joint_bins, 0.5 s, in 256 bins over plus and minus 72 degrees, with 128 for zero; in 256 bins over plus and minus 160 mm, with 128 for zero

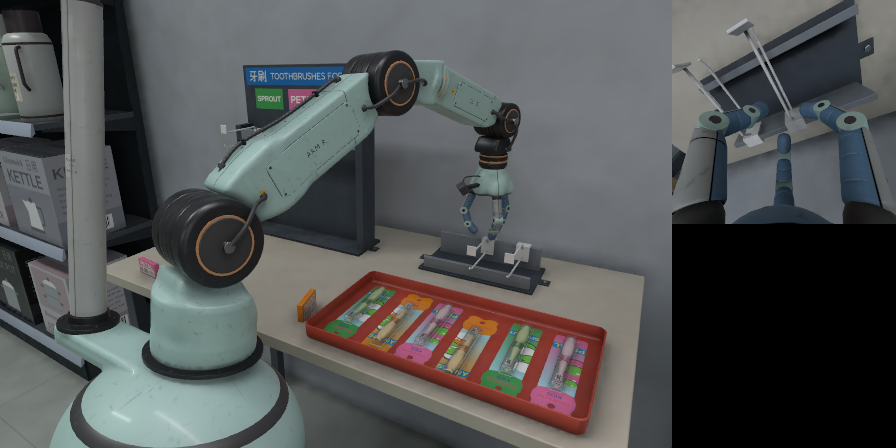R joints 19 45 56 4 68 -55, 599 -204 99, 1 0 -100, 82 58 0, 42, tips 0 -29 147, 25 15 147, -25 15 147. Torso joints 159. Base. Camera -431 -480 493, 78 53 -34, 55 -83 -3

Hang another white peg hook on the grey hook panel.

128 128 130 129 126 128 59 128 132 128 125 127 128 131 126 127 128 128 128 128
